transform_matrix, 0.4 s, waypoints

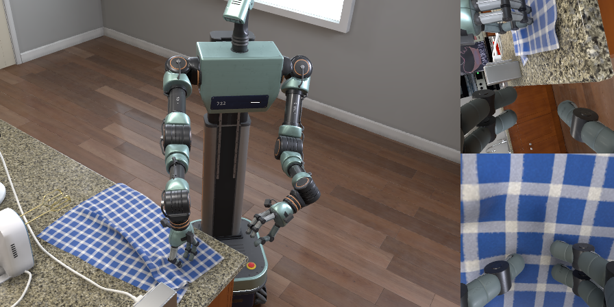R 697 -270 933, 2 8 -100, -69 73 4, 23, tips 0 -20 145, 12 20 147, -12 20 146. L 690 -43 999, 43 -81 -40, -4 42 -91, 36, tips 0 27 145, 12 -26 147, -12 -26 147. Camera 1742 -362 2061, -81 17 -56, 17 98 6
right matrix: -0.727 -0.686 0.023 0.697 -0.683 0.726 0.079 -0.270 -0.071 0.042 -0.997 0.933; gripper: 0.023; thumb: 0.000 -0.020 0.145; index: 0.012 0.020 0.147; middle: -0.012 0.020 0.146
left matrix: -0.901 -0.040 0.433 0.690 -0.408 0.423 -0.809 -0.043 -0.151 -0.905 -0.397 0.999; gripper: 0.036; thumb: 0.000 0.027 0.145; index: 0.012 -0.026 0.147; middle: -0.012 -0.026 0.147

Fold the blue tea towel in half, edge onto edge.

right matrix: -0.727 -0.686 0.020 0.697 -0.683 0.726 0.081 -0.270 -0.070 0.046 -0.997 0.931; gripper: 0.024; thumb: 0.000 -0.021 0.145; index: 0.012 0.019 0.146
left matrix: -0.901 -0.041 0.432 0.691 -0.408 0.424 -0.809 -0.043 -0.150 -0.905 -0.399 0.999; thumb: 0.000 0.028 0.146
